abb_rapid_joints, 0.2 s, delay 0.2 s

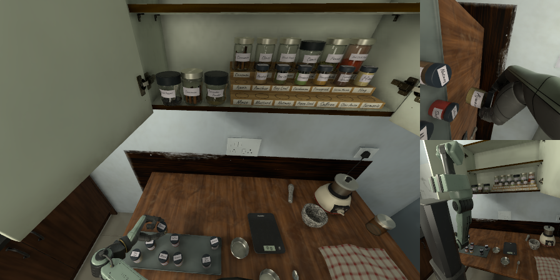R joints -87 14 74 -69 -95 28, 328 405 166, 56 -66 -51, 79 60 9, 25, tips 23 26 149, 20 86 150, 8 54 76, -13 52 68. Torso joints 771. Base. Head 24 38. Camera 109 36 1004, 72 32 -62, 40 -92 0
MoveAbsJ [-86.7,13.8,73.9,-69.1,-95.3,28.3], vmax, fine, tool0;
g_MoveTo 25.1;
Set_thumb [22.7,25.8,148.7];
Set_index [19.7,86.0,149.8];
Set_middle [7.8,53.9,76.0];
Set_ring [-13.4,52.2,67.6];
Set_torso [771.2];
Set_base [0.0,0.0,0.0];
Set_head [23.8,38.0];

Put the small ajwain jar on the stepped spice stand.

MoveAbsJ [-82.6,9.8,94.2,-70.9,-97.7,11.2], vmax, fine, tool0;
g_MoveTo 9.6;
Set_thumb [22.1,48.4,143.2];
Set_index [22.7,63.5,144.3];
Set_middle [7.8,53.8,76.2];
Set_ring [-13.4,51.5,67.6];
Set_base [0.1,0.0,0.0];
